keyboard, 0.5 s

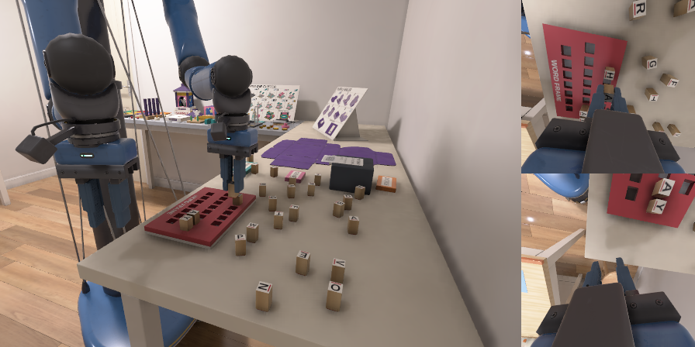R -235 207 380, 0 100 0, 100 0 1, 30. L -56 215 548, 0 100 0, 94 0 -35, 17. Base. Camera 289, 1 32 95, 100 -2 0

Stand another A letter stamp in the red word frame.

L> a2 f18 s2 x17
